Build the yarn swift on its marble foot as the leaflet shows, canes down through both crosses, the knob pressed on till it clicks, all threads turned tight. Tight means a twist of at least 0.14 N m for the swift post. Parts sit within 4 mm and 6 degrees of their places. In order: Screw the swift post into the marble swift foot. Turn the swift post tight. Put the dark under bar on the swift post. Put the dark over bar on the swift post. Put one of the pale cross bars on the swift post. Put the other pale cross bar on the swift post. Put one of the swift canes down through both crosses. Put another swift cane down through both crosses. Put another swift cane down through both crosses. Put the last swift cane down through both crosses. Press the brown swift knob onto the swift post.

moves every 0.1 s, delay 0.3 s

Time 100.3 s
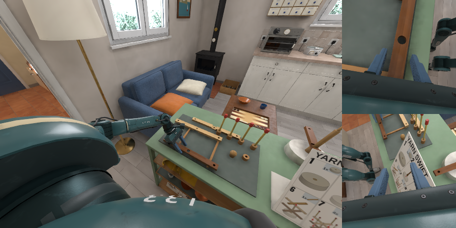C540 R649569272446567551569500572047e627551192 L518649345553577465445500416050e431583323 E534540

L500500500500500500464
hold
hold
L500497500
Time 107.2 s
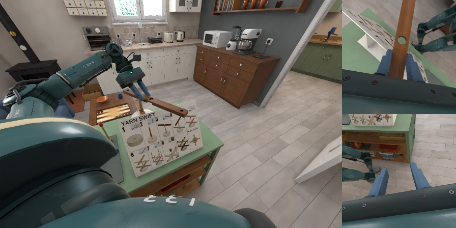C540 R649569272446567551569500572047e627551192 L472570359554577467448500415030e400546318 E534540

L482505528500481500500
L482503527500480500500
L482502526500480500500
L481502525500480500500
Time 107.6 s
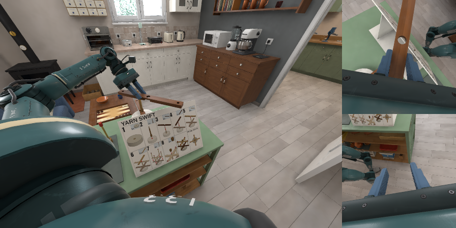C540 R649569272446567551569500572047e627551192 L464574371560577479468500405030e398545316 E534540

L481501525500480500500
L481501525500480500500
L480502525500481499500
L479502525500481499500
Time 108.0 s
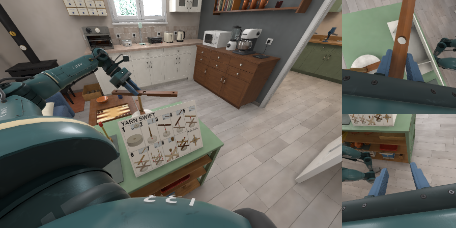C540 R649569272446567551569500572047e627551192 L457575382564577498497499400030e396542313 E534540

L479503525500481500500
L477505525500482501500
L476506523500485500500
L478508519500490500500
